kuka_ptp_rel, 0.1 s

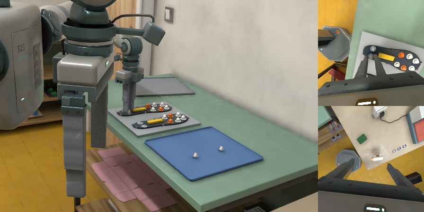R joints 4 125 3 122 -56 78 -152, 394 -455 321, 0 0 -100, 0 -100 0, 128. L joints 31 95 -50 134 -100 73 10, 341 476 45, -1 -1 -100, 52 85 -1, 23. Torso joints 718. Base. Camera 503 -921 595, -2 93 -36, 100 5 7

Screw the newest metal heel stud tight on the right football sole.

L: PTP_REL {A1 -0.01, A2 0.03, A3 -0.01, A4 0.07, A5 -0.09, A6 -0.07, A7 12.05}
